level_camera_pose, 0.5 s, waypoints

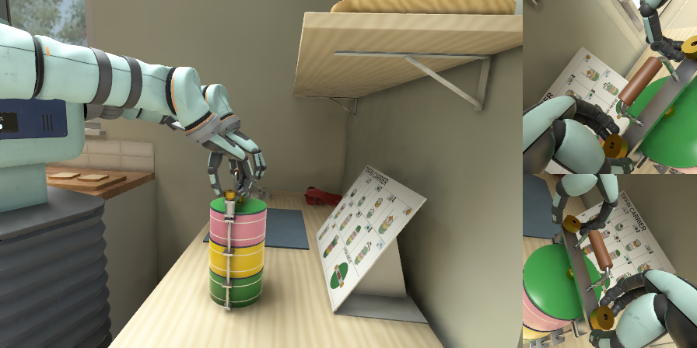R -57 140 543, -1 100 -1, 91 1 42, 25, tips 11 22 104, 21 61 105, 4 59 104. L -33 141 686, -1 100 0, -96 -1 27, 30, tips 13 -18 104, 20 -60 105, 5 -61 105. Base. Camera 1259, 1 19 98, 100 -4 0
R486535386499600499591501542025t500500500i500500500m500500500 L492535422499600500404499527030t500500500i500500500m500500500 B500500500

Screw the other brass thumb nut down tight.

R486535386500600500570500571004t505529488i497484496m500487496 L492535422500600500400500493018t500490499i500507500m500507499
